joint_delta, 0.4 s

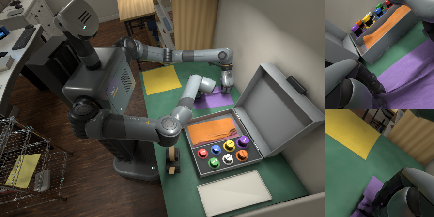R joints 78 13 -82 80 98 -47 -33, 459 222 798, 0 0 -100, -28 96 0, 0, tips 17 44 121, 24 57 124, 6 54 123, -14 43 57. L joints 32 40 -14 79 77 -84 -59, 613 275 797, 0 0 -100, -28 96 0, 0, tips 17 -44 121, 24 -56 125, 6 -53 123, -14 -43 56. Torso joints 591. Base. Camera 476 -449 1599, -22 55 -80, 97 19 -13

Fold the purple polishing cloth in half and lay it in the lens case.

R506506508509503492502500t504525487i499484493m500489495r500500500 L501505505511502493515500t504476488i499517493m500512494r500500500
